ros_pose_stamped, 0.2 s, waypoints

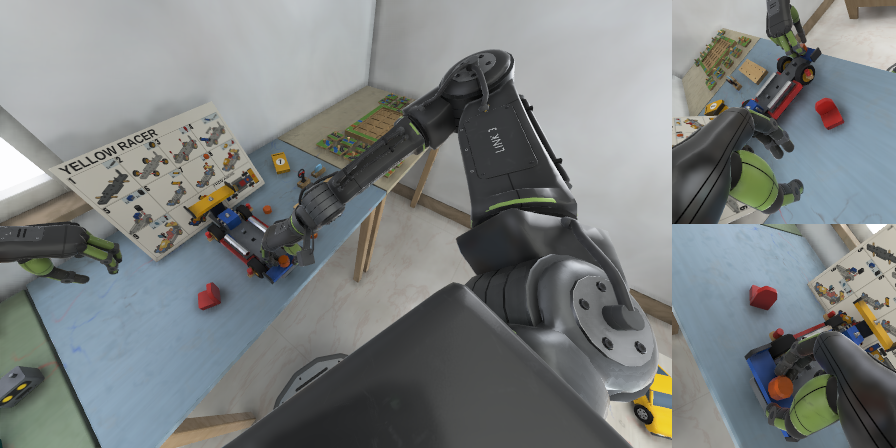R 391 -81 82, -2 0 -100, 60 80 -1, 33, tips 15 24 124, 24 71 125, 6 72 125, -10 40 64, -22 40 57. L 504 251 178, 0 1 -100, -2 100 1, 33, tips 16 -23 124, 24 -70 126, 6 -71 125, -10 -41 66, -21 -39 59. Base. Camera 87 -40 583, 53 -33 -78, -53 -85 0
right_pose: {position: {x: 0.3915, y: -0.0806, z: 0.0824}, orientation: {x: -0.317, y: -0.948, z: 0.003, w: 0.007}}
right_gripper: {position: 0.0325}
right_thumb: {thumb_x: 0.0152, thumb_y: 0.0236, thumb_z: 0.1238}
right_index: {index_x: 0.0237, index_y: 0.0707, index_z: 0.1247}
right_middle: {middle_x: 0.0063, middle_y: 0.0715, middle_z: 0.1252}
right_ring: {ring_x: -0.0100, ring_y: 0.0403, ring_z: 0.0643}
right_little: {little_x: -0.0219, little_y: 0.0397, little_z: 0.0575}
left_pose: {position: {x: 0.5043, y: 0.2511, z: 0.1785}, orientation: {x: -0.010, y: 1.000, z: 0.004, w: 0.000}}
left_gripper: {position: 0.0326}
left_thumb: {thumb_x: 0.0155, thumb_y: -0.0229, thumb_z: 0.1244}
left_index: {index_x: 0.0240, index_y: -0.0703, index_z: 0.1256}
left_middle: {middle_x: 0.0059, middle_y: -0.0707, middle_z: 0.1255}
left_ring: {ring_x: -0.0098, ring_y: -0.0406, ring_z: 0.0658}
left_little: {little_x: -0.0214, little_y: -0.0393, little_z: 0.0594}
base: {forward: 0.0000, left: 0.0000, turn_left: 0.000}

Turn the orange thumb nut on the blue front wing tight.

right_pose: {position: {x: 0.3935, y: -0.0804, z: 0.0845}, orientation: {x: -0.229, y: -0.973, z: -0.005, w: 0.010}}
right_gripper: {position: 0.0277}
right_thumb: {thumb_x: 0.0152, thumb_y: 0.0286, thumb_z: 0.1228}
right_index: {index_x: 0.0237, index_y: 0.0697, index_z: 0.1247}
right_middle: {middle_x: 0.0063, middle_y: 0.0685, middle_z: 0.1242}
right_ring: {ring_x: -0.0100, ring_y: 0.0403, ring_z: 0.0653}
right_little: {little_x: -0.0209, little_y: 0.0387, little_z: 0.0584}
left_pose: {position: {x: 0.5042, y: 0.2514, z: 0.1788}, orientation: {x: -0.010, y: 1.000, z: 0.003, w: 0.000}}
left_gripper: {position: 0.0324}
left_thumb: {thumb_x: 0.0156, thumb_y: -0.0231, thumb_z: 0.1244}
left_little: {little_x: -0.0208, little_y: -0.0394, little_z: 0.0588}
base: {forward: 0.0000, left: -0.0001, turn_left: 0.000}
